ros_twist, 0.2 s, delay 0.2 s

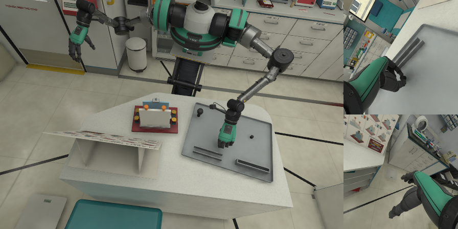R 399 -521 221, -1 0 -100, 98 -20 -1, 96, tips 15 -12 123, 21 106 124, 4 106 125, -13 107 122, -28 104 102. L 593 290 28, 6 16 -99, -99 13 -4, 3, tips 15 -35 124, 15 -61 125, 6 -44 71, -10 -40 63, -21 -39 56. Base. Camera 1054 84 868, -55 -9 -83, -27 96 8

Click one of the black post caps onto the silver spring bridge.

right_twist: {linear: {x: 0.000, y: 0.000, z: 0.000}, angular: {x: 0.00, y: 0.00, z: 0.00}}
right_gripper: {position: 0.096}
right_thumb: {thumb_x: 0.000, thumb_y: 0.000, thumb_z: 0.000}
right_index: {index_x: 0.000, index_y: 0.000, index_z: 0.000}
right_middle: {middle_x: 0.000, middle_y: 0.000, middle_z: 0.000}
right_ring: {ring_x: 0.000, ring_y: 0.000, ring_z: 0.000}
right_little: {little_x: 0.000, little_y: 0.000, little_z: 0.000}
left_twist: {linear: {x: -0.132, y: -0.143, z: 0.108}, angular: {x: -0.12, y: 0.19, z: 0.05}}
left_gripper: {position: 0.000}
left_thumb: {thumb_x: 0.000, thumb_y: 0.000, thumb_z: 0.000}
left_index: {index_x: 0.000, index_y: 0.000, index_z: 0.000}
left_middle: {middle_x: 0.000, middle_y: -0.001, middle_z: -0.008}
left_ring: {ring_x: 0.000, ring_y: 0.000, ring_z: -0.009}
left_little: {little_x: -0.002, little_y: 0.002, little_z: -0.006}
cmd_vel: {linear: {x: 0.000, y: 0.000}, angular: {z: 0.00}}
